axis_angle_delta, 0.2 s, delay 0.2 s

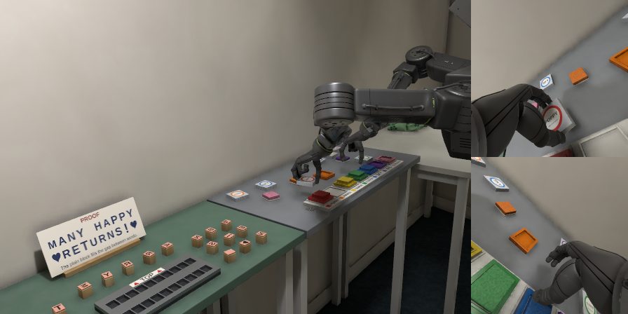R 484 -64 59, 0 0 -100, 100 -2 0, 52, tips 13 7 105, 20 71 105, 5 71 105, -8 35 54, -18 33 49. L 506 200 58, 1 0 -100, -99 -17 -1, 48, tips 13 -8 105, 20 -69 105, 5 -69 105, -8 -34 48, -18 -35 43. Base. Camera -230 1364 555, 64 -71 -29, -75 -66 -5

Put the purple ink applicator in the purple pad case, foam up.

right position: 6.9 -8.6 0.1; rotation: -0.04 -0.10 -0.99 2.4; gripper: 5.2; thumb: 0.0 0.0 0.0; index: 0.0 -0.1 0.0; middle: 0.0 0.0 0.0; ring: 0.0 -0.1 0.1; little: 0.0 0.0 0.0
left position: -6.7 3.1 -0.3; rotation: 0.01 0.06 -1.00 8.9; gripper: 3.4; thumb: 0.3 -4.4 -1.5; index: -0.3 2.3 -0.5; middle: -0.1 2.5 -0.8; ring: 0.0 0.0 -0.1; little: 0.0 0.0 0.0
base: 0.0 0.0 0.0
